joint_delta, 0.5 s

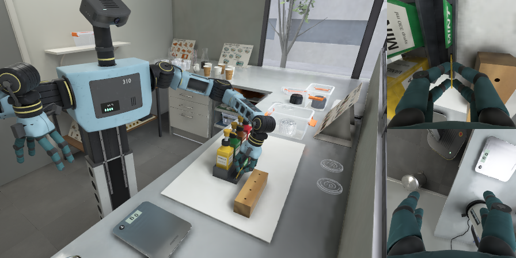R joints 105 93 -76 141 113 -108 18, 280 -300 303, 0 0 -100, 83 56 0, 112, tips 19 -66 131, 19 66 131, -19 66 131, -19 -66 131. L joints 59 57 -67 78 -92 91 35, 471 342 70, -21 -18 -96, 93 28 -26, 0, tips 19 7 131, 19 -7 131, -19 -7 131, -19 8 131. Torso joints 820. Base. Camera 956 -350 667, -67 59 -45, 66 76 0

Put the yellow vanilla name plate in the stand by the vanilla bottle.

Ri500500500m500500500r500500500 L512476479498462523521500t500491496i500513494m500511494r500489495 B500500500
